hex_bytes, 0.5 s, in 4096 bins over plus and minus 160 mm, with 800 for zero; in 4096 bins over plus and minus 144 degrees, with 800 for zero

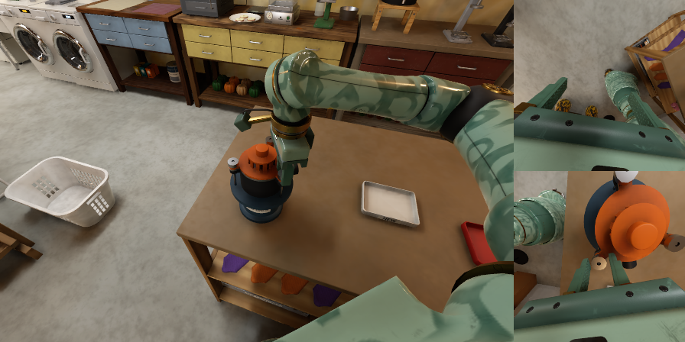R 60 371 326, 1 100 0, -15 0 99, 34. L -508 215 91, 0 100 0, 92 0 39, 110. Base. Head -23 48. Camera 573, 0 74 67, 100 0 0

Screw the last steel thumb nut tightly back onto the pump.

8037FB8038028017F1E3E800800800800800800000800800800800800
